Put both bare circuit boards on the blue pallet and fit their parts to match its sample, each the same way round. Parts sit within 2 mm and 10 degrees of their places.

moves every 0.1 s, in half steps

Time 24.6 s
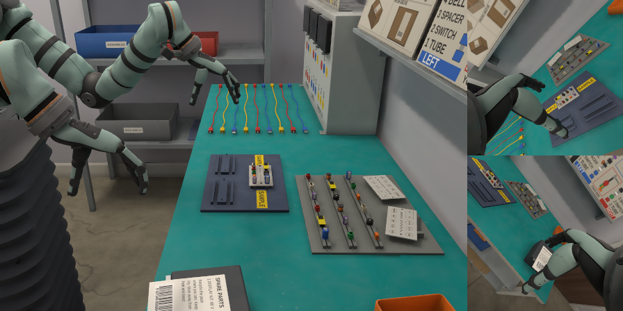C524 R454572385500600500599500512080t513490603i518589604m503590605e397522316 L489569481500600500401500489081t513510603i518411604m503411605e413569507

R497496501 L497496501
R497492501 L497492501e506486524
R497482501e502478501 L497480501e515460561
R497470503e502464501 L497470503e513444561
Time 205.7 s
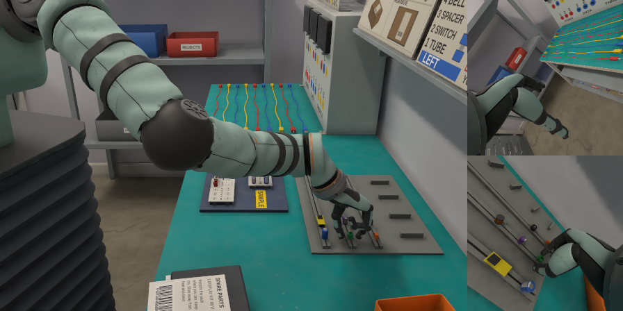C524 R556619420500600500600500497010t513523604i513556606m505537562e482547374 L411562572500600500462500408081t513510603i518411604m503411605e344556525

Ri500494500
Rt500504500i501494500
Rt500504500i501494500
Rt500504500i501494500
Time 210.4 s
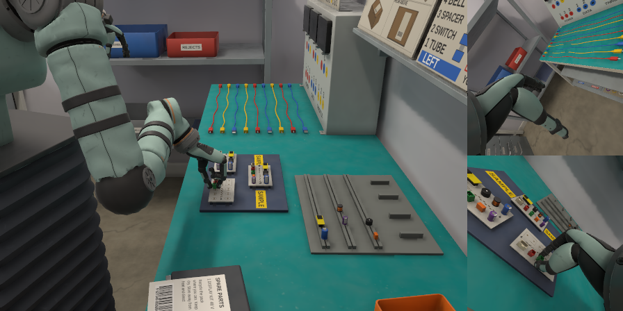C524 R488617469504600498600496493001t513528605i514548606m505537558e457577396 L411562572500600500462500408081t513510603i518411604m503411605e344556524

hold
hold
hold
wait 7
R500500500
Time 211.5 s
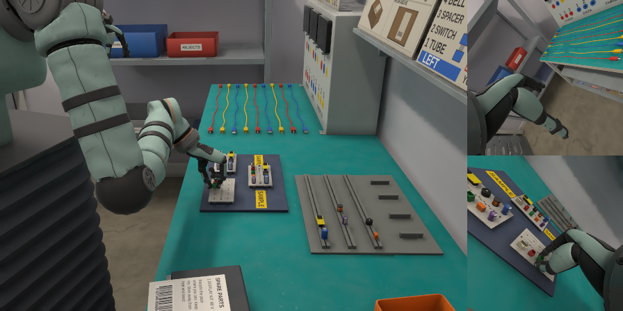C524 R488617469503600498600496493001t513528605i514548606m505537558e457577396 L411562572500600500462500408081t513510603i518411604m503411605e344556524

hold
hold
hold
hold
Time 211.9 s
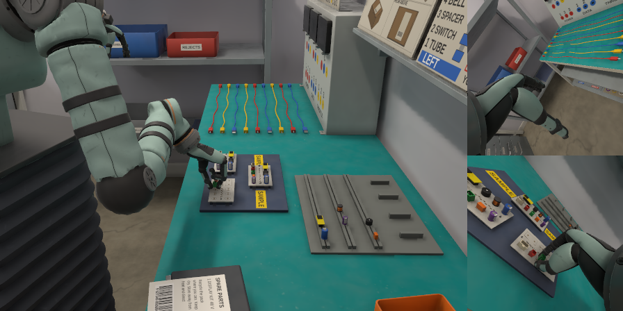C524 R488617469503600498600496493000t513530604i514546606m505537558e457577397 L411562572500600500462500408081t513510603i518411604m503411605e344556524

Rt502504499i500496499
Rt500502500i500497499
hold
Rt499502501i500498500m500500504
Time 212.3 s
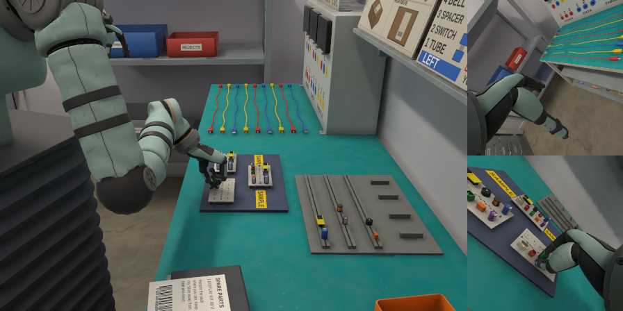C524 R488617469503600498600496493000t514532604i514543605m505537558e457577397 L411562572500600500462500408081t513510603i518411604m503411605e344556524

Rt499503500
Rt499504500
Rt500502499
Rt500503499i500497499m500500499
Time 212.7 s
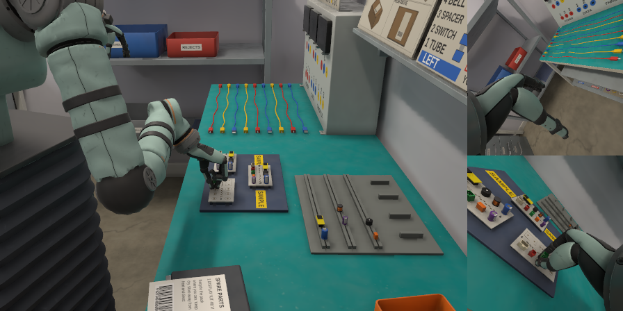C524 R488617469503600498600496493000t513533605i514544606m505537562e457577397 L411562572500600500462500408081t513510603i518411604m503411605e344556524

Rt501504499i501495499m500500498
Rm500500497
hold
R499496497501500498500t500504499
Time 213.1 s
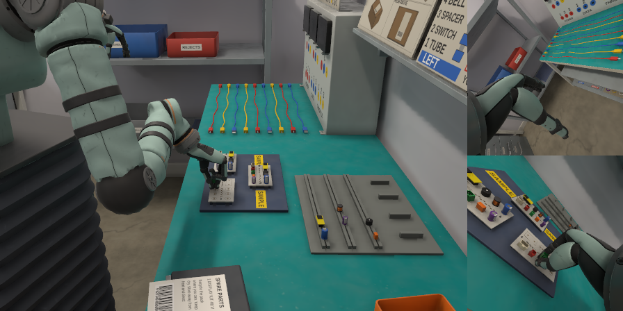C524 R488617469503600498600496493000t513533605i514543606m505537559e457577397 L411562572500600500462500408081t513510603i518411604m503411605e344556524

R500496496503500497500m500500499
R502496494505500498500
R505496493507500498500
R505496491508500497500
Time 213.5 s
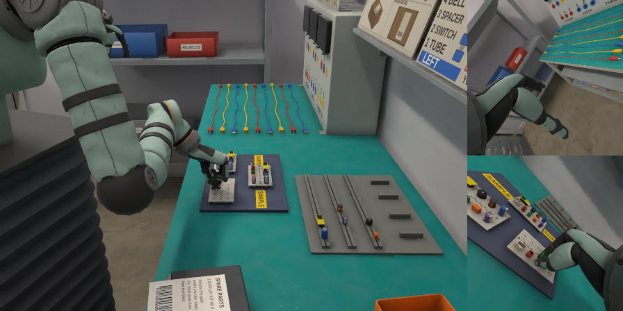C524 R489617468505600503600495492000t513533605i514543606m506537558e458576394 L411562572500600500462500408081t513510603i518411604m503411605e344556524

R505496491508500495500
R505494491511500494500
R506494490510500495500
R506496490508500495500
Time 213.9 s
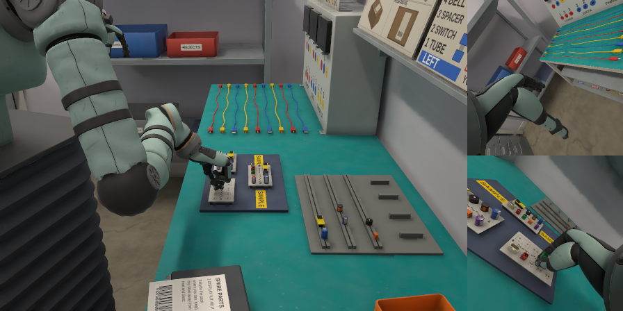C524 R491617466509599510599491492000t513533605i514543606m506537558e460573389 L411562572500600500462500408081t513510603i518411604m503411605e344556524

R505496491508500495500e515486484
R505496493508500497500
R504496495505500498500
R502496494503500497500
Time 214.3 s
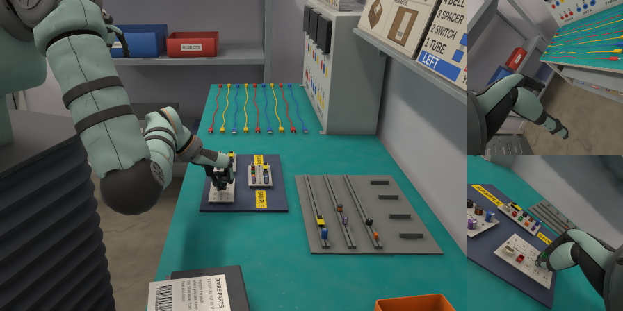C524 R493616465512598515599489492000t513533605i514543606m506537558e462571386 L411562572500600500462500408081t513510603i518411604m503411605e344556524

R501496496503500497500
hold
hold
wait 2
Rt501505499i500497499
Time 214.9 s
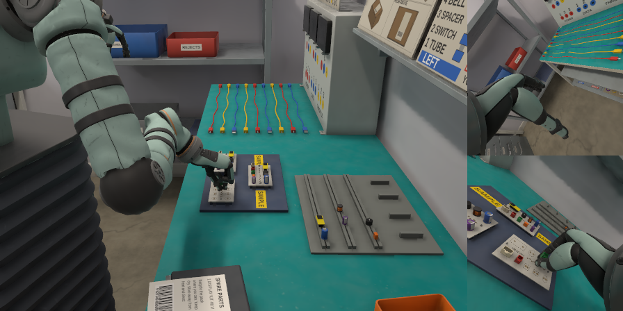C524 R493616465513598516599488491000t513533605i514543606m506537558e463570385 L411562572500600500462500408081t513510603i518411604m503411605e344556524

hold
hold
hold
hold
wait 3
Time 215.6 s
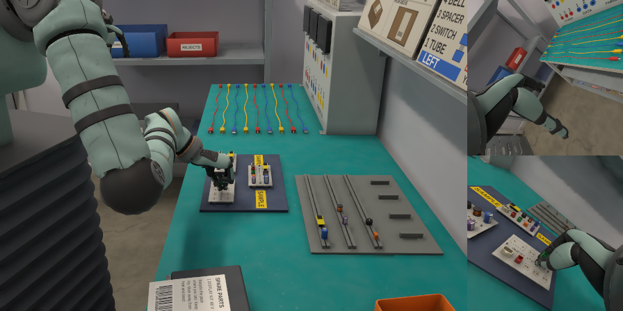C524 R493616465513598516599488491000t513533605i514544606m506537558e463570385 L411562572500600500462500408081t513510603i518411604m503411605e344556524

Rt500502499i500498499
Rt500501500i500499500
Rt500499500i500501500
Rt500498500i500502500
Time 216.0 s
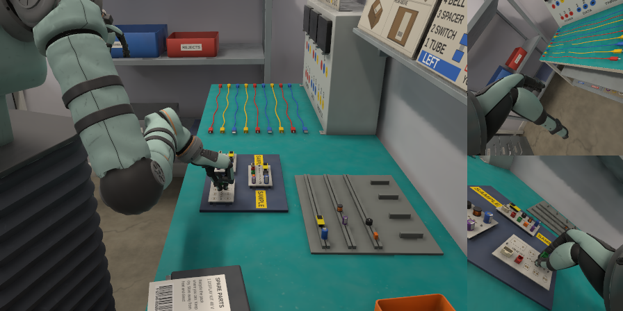C524 R493616465513598516599488491000t513532605i514545606m506537558e463570385 L411562572500600500462500408081t513510603i518411604m503411605e344556524

Rt500497500i500502500
Rt500497500i499503500
Rt500494500i499507500m500500502
Rt500496500m500500503
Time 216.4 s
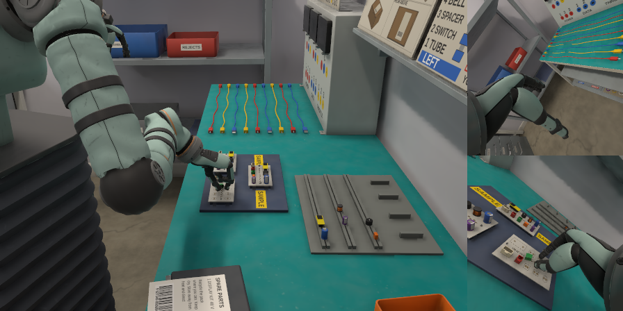C524 R493616465513598516599488491002t513528605i513549606m506537559e463570385 L411562572500600500462500408081t513510603i518411604m503411605e344556524

hold
Ri500502500
Rm500500501
hold
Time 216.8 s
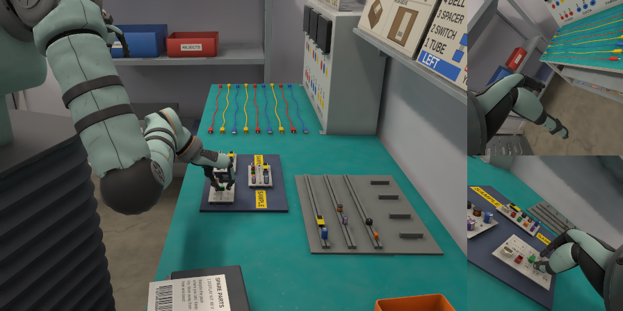C524 R493616465513598516599488491005t513526605i513552606m506537562e463570385 L411562572500600500462500408081t513510603i518411604m503411605e344556524

hold
hold
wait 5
R499488497
R499478497
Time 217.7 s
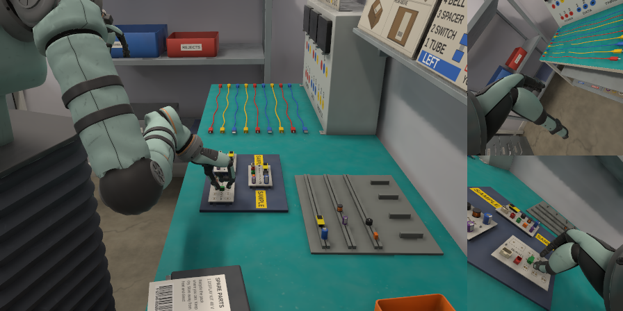C524 R493615465513598516599489491005t513526605i513552606m506537562e462570385 L411562572500600500462500408081t513510603i518411604m503411605e344556524

R498472499497492501500
R497472501496482500500
R497480503489464502500e554464487
R498488506482448502500e578444487
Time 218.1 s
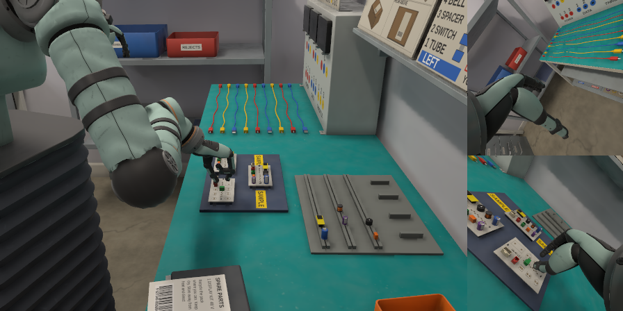C524 R492611466509599511599490513005t513526605i513552606m506537562e468566383 L411562572500600500462500408081t513510603i518411604m503411605e344556525

R497490507480440501500e583434491
R495492507479436498500e582428497
R495492507478436496500e577428506
R493492506479436494500e569428511
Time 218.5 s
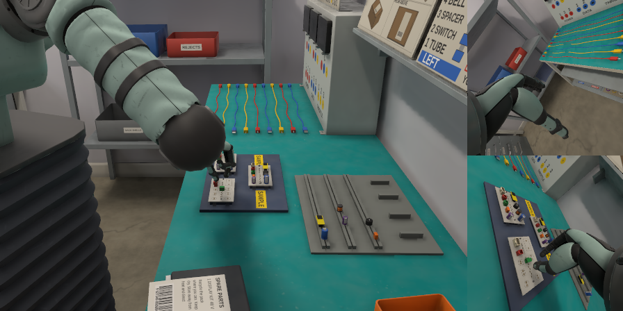C524 R492610467509600499581493559005t513526605i513552606m506537562e486551383 L411562572500600500462500408081t513510603i518411604m503411605e344556525

R493492506482436491500e559430514
R493492506483436489500e552432516
R493492506484436485500e543438521
R492494503487436484500
